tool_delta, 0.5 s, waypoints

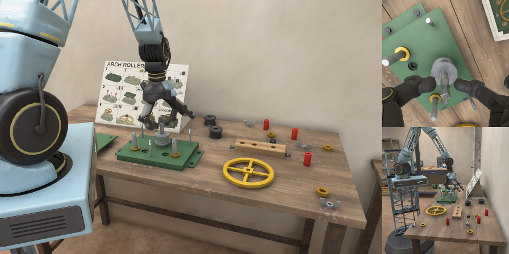R -112 412 949, 3 100 3, 76 -4 65, 29, tips 0 -27 158, 30 122 159, 0 25 160, -30 123 158. Base. Camera 510, 0 40 92, 100 1 0

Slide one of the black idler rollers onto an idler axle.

R500502432500500500499t500500500i500502498m500500500r500502498 B500500500
